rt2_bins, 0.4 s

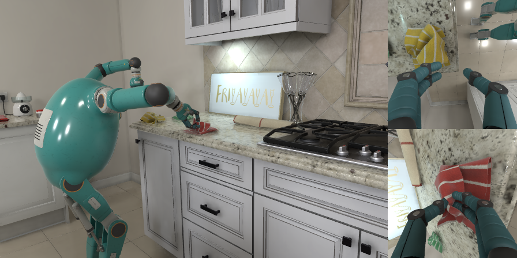R 475 -327 958, 75 1 -66, -66 -4 -75, 1, tips 0 -11 144, 12 7 146, -12 7 145. L 397 183 1058, 0 -1 -100, -100 8 0, 41, tips 0 30 145, 12 -28 147, -12 -29 146. Base. Camera -504 -1621 1242, 58 79 -19, 80 -60 -3

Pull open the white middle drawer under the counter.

0 125 128 129 128 128 128 212 128 126 128 128 130 128 128 129 128 128 128 128 128 128 128 172 128 128 128 128 128 128 128 128 128 128 128 128
